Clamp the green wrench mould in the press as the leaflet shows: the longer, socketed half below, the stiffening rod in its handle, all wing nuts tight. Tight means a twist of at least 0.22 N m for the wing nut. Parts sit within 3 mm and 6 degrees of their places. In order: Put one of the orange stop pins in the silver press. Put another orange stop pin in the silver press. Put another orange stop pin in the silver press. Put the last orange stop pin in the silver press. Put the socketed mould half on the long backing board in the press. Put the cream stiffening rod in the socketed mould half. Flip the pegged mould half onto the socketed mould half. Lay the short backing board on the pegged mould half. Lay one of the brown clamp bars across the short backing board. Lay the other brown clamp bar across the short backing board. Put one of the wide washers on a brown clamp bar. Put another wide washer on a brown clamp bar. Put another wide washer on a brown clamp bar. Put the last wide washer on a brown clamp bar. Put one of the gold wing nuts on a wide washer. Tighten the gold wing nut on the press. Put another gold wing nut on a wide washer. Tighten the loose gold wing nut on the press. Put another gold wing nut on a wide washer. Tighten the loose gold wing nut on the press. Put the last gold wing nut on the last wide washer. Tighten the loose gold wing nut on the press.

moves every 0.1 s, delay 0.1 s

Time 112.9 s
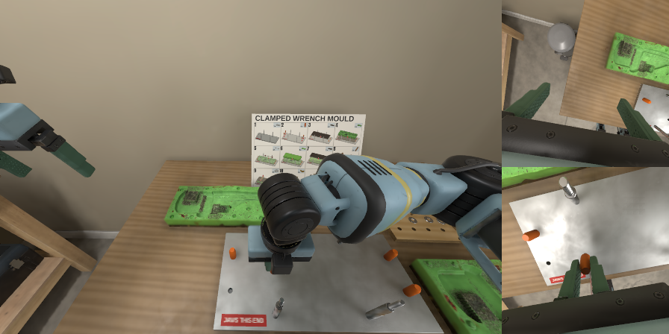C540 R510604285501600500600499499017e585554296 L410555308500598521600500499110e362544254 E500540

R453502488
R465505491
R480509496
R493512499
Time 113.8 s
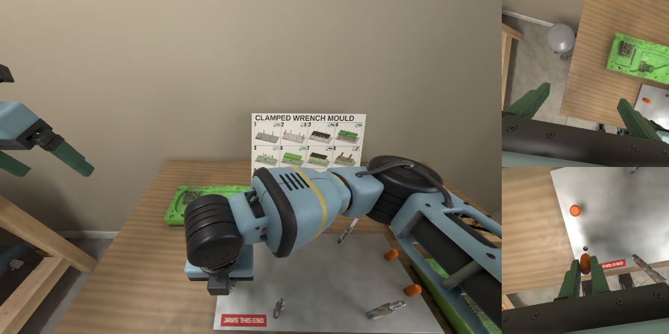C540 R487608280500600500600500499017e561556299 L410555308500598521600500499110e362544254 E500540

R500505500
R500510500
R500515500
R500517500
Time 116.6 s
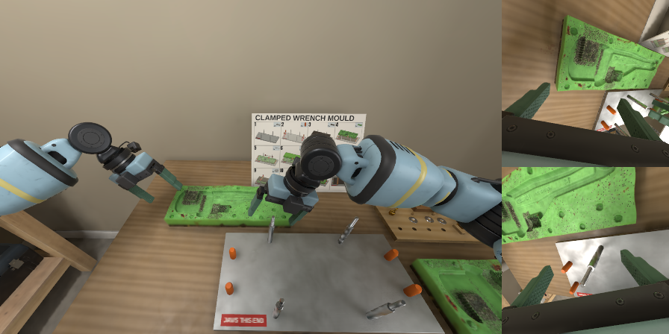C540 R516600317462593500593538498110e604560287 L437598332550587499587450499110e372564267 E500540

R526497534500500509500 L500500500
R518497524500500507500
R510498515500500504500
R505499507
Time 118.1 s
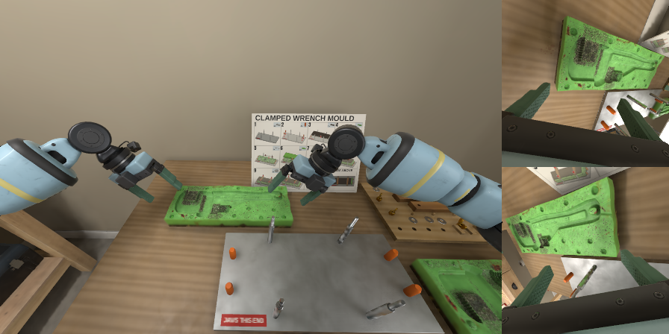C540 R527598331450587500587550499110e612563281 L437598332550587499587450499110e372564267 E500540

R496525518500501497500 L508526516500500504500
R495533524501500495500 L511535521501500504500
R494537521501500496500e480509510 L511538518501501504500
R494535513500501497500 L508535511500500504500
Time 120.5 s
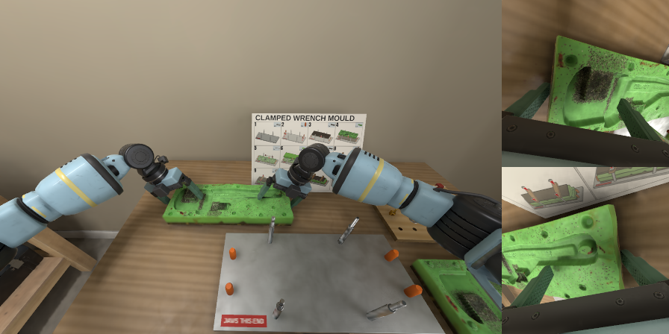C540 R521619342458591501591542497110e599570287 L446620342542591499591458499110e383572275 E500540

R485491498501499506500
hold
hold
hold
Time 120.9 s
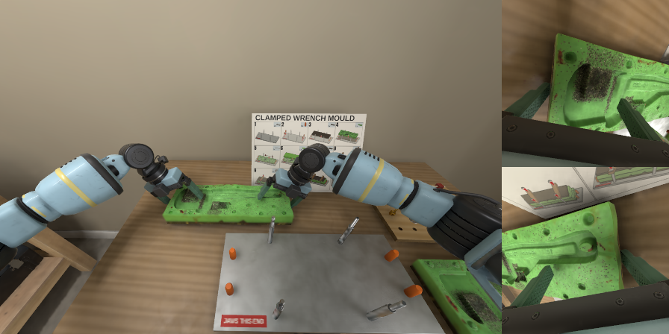C540 R521619342458591501590542497110e599570287 L446620342543590499590457499110e383572275 E500540

R484490497 L516492499
R482489498501499507500 L518490499501501494500
R482483498 L518485499
R483476497 L518478499
R483470497e500489503 L519471498
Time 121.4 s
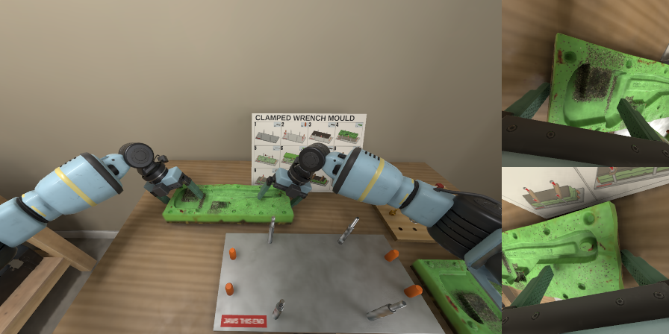C540 R521618342458591501590542497110e599570287 L446619341542591499591458500110e383571275 E500540

R484466496 L520468496
R486463494 L522465495
R488463492 L524464494
R490463491 L525465493
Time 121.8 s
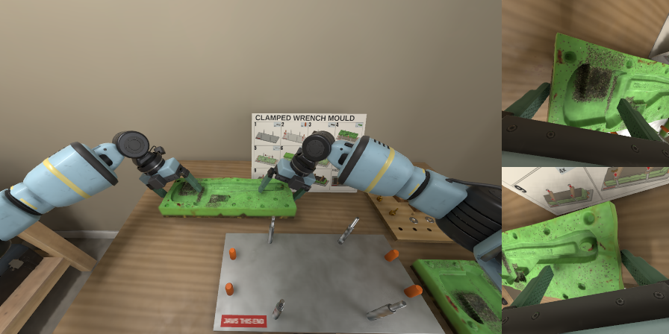C540 R522608341458591501591542497110e601564288 L447609341542591499591458500110e382567276 E500540

R490463491 L525466492
R490464491 L525466491
R491464491 L526465491
R493466489 L527466489e502490504
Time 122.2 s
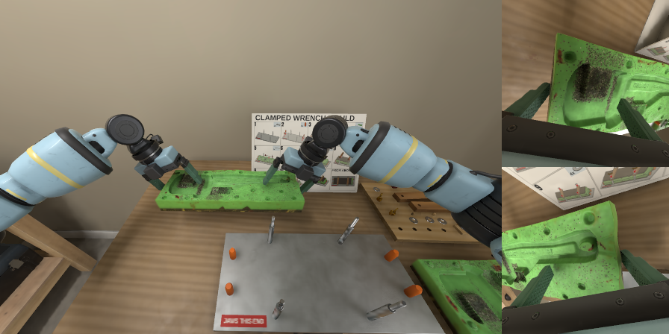C540 R525596339458591501591542497110e604559287 L450597338541591499591459500110e382563277 E500540

R494467487 L529468488
R496469485 L531471486
R499471483 L533473484
R501475482 L535476482
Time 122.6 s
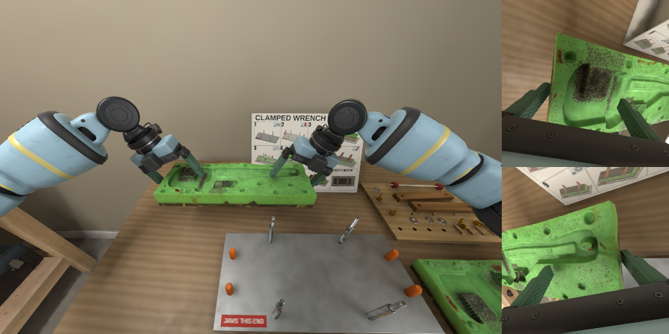C540 R529586334458591501591542497110e609555284 L454587334541591499591459500110e383559279 E500540

R502479480e518495487 L537480481
R503484479 L538484479501501491500
R504487478 L538487478
R504490478 L538491478
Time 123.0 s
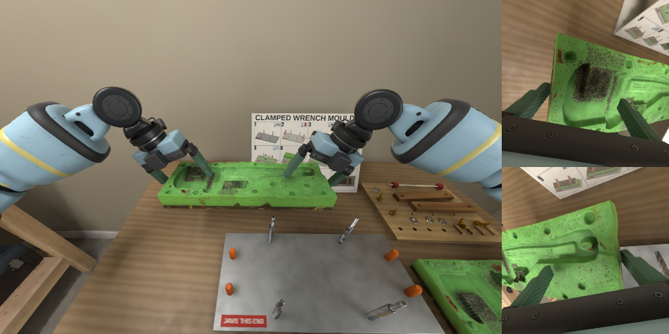C540 R538580327458591501591542497110e617552278 L462581327541591499591459500110e384557280 E500540

R504491478 L539492479
R504493478 L539493478
R504494478 L539494478
R504494479500499508500 L538494478e509502506
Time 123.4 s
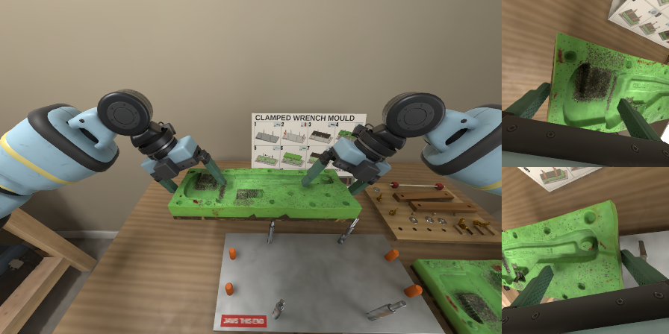C540 R547580318458591501591542497110e626552270 L471580319541591499591459500110e386557282 E500540

R504493479 L538494478
R504494479 L538494478
R504495478 L538494478
R504494478 L538494478
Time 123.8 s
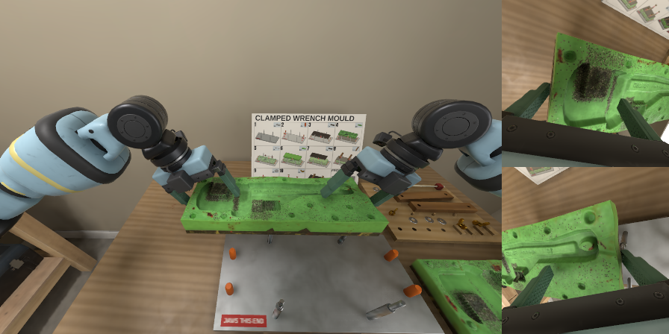C540 R556580310459591501591541497110e633552260 L480581310541591499591459500110e390557285 E500540

R504494479 L538494478502501491500
R504495479 L538494478
R504495479 L538493479501501491500
R504495479 L538493479
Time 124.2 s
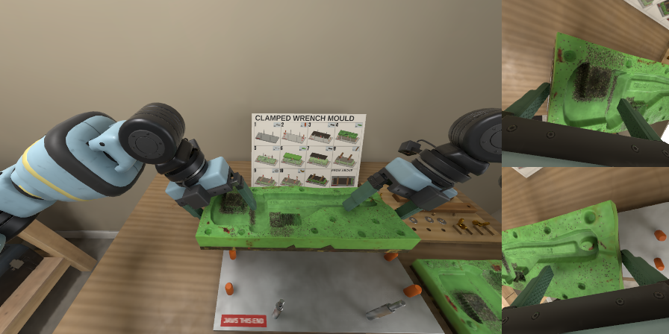C540 R565581302459591501591541497110e639551248 L490582302541591499591459499110e395557288 E500540

R504495479 L538494478
R504495479 L538494478
R503496480 L537494479e520502509
R499496483 L533494482e517502507
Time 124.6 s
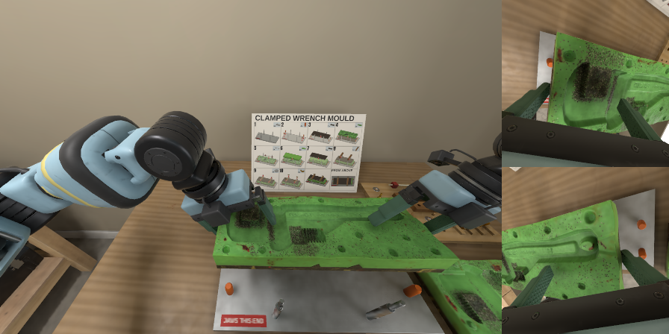C540 R576581292459591501591541497110e644548231 L500582293540592499592460499110e405556293 E500540

R495495487 L529493487e514504505
R489494493 L523492492e509505503
Le504506501
hold
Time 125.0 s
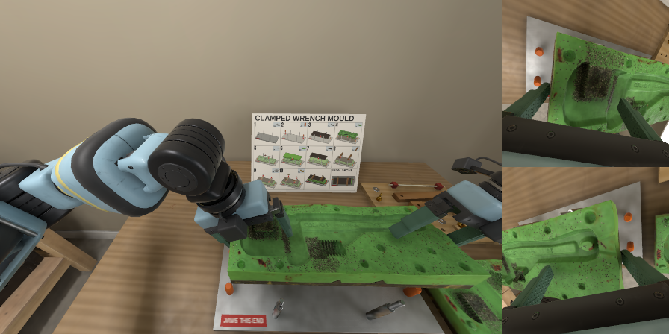C540 R580581289459591501591541497110e645547226 L504582289540592499592460499110e409556295 E500540

R482495498
hold
hold
hold
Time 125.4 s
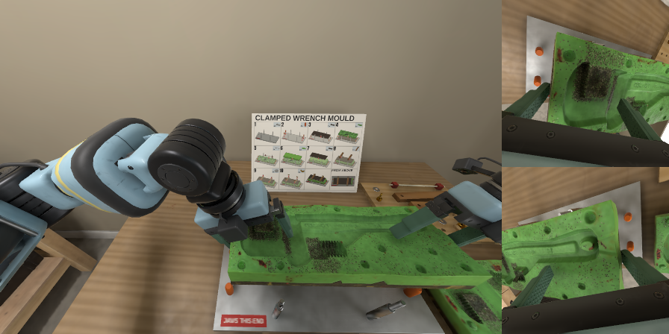C540 R580581288459591501591541497110e645547226 L504582288540592499592460499110e409556295 E500540

R483495499501499509500 L515494498
R483496498502499509500 L514494497502500490500
R482497497504499509500 L514494496504500490500
R482497496504499508500 L514494496505500491500
R482496495505499508500 L514494496505500491500
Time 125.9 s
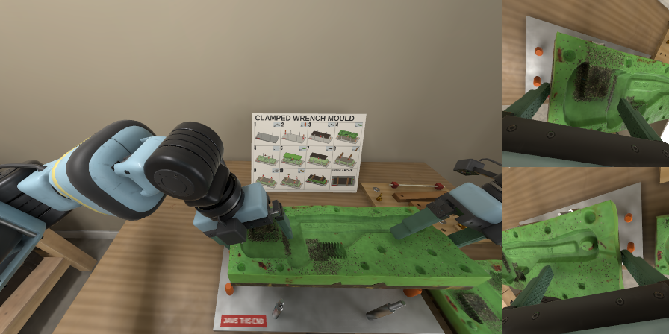C540 R580581288459591503591542498110e645546224 L504583288541591501591459498110e408556294 E500540

R482497495505498509500 L513495496505501491500
R482498495505498509500 L513495495505501491500
R482499496504499508500 L514496496504501492500
R482500497503498508500 L514498496503501492500
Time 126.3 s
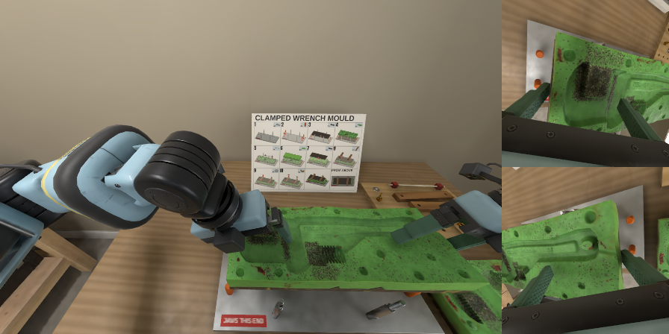C540 R580582287458590509591542501110e646545219 L504583287541591507591459495110e408555294 E500540

R483498498502498508500
hold
hold
R483496498
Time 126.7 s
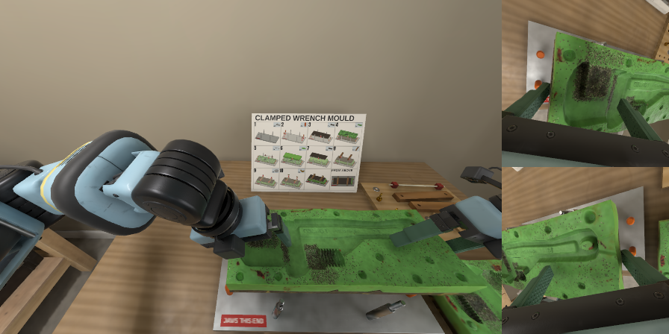C540 R579583287458590511591542502110e646545218 L503585286540591509591460494110e408556294 E500540

R483499498 L515496499
R484503499 L515500501
R484508500 L515505501
R483512499 L515509500
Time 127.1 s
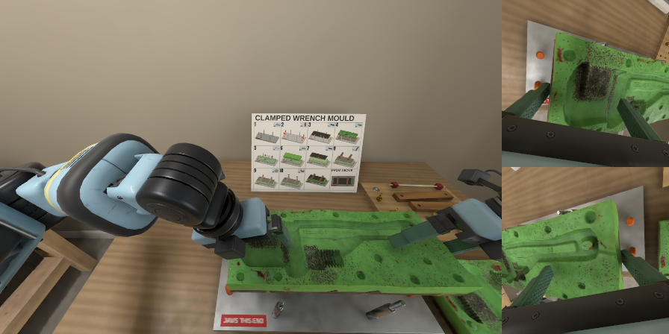C540 R580586287458590511591542502110e646545218 L504586287541591509591460494110e408557294 E500540

R483514498500498508500 L515512499
R483514497 L515512498
R483513498 L514512498501501492500
R482514498 L514512498
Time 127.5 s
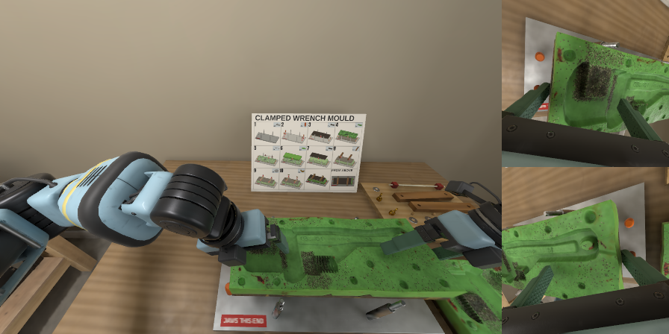C540 R580594287458590510591542502110e646545217 L504595287541591508591460494110e407562293 E500540

R482514498 L514512499e499513497
R483514497 L514512499
R483512497 L514510499
R483510497 L514508498
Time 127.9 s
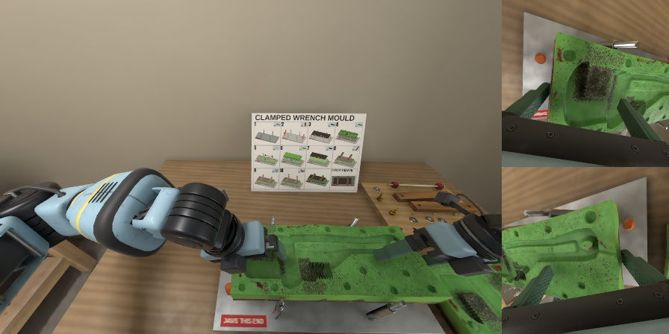C540 R580603287458590510591542502110e646546217 L504603286541591509591460494110e406567291 E500540

R482505498 L514503499
hold
hold
R483495498501498508500
hold
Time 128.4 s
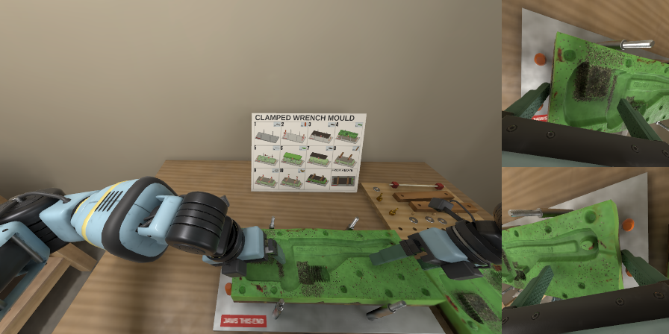C540 R580605287458590510591542502110e646546218 L504606287541591509591460494110e405569291 E500540

hold
hold
R481498498 L513498499
R480503499501498507500 L512504499501501491500
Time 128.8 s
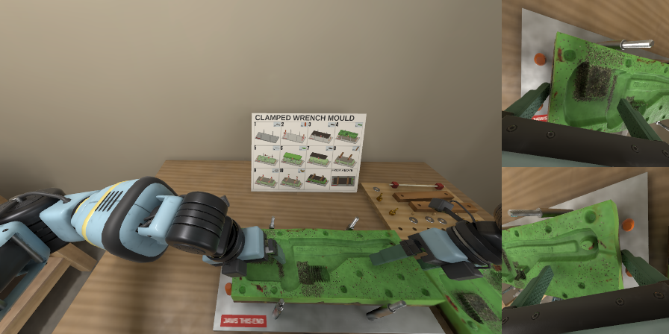C540 R580605287457590510590543502110e646546218 L504606287541591509591460494110e405569291 E500540

R481508498 L513507498
R482510498501498507500 L514507499
R482510498 L514508499
R482509498 L514508499
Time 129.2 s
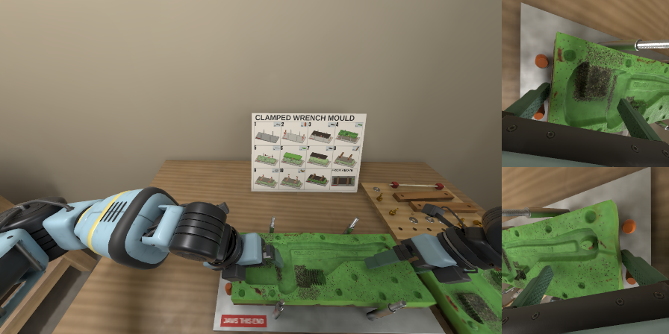C540 R579612287458590510591542502110e646548219 L503613287541591509591459494110e404573289 E500540

R482508498 L514506498
R482506498 L514503498
R482504498 L514502498
R482503498 L514501498
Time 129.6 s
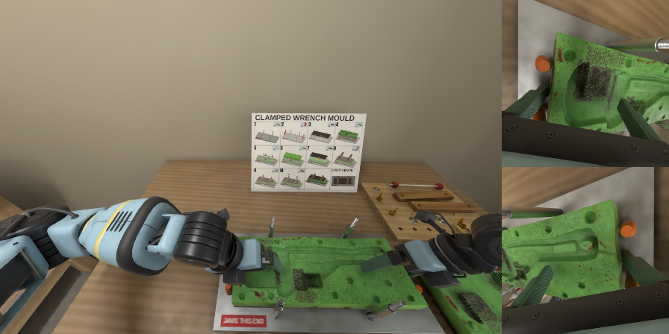C540 R579617287458590510591542502110e646548220 L503618287542591509591459494110e403576287 E500540

hold
hold
R483496499 L514496499
R483494499 L515494499e501502499
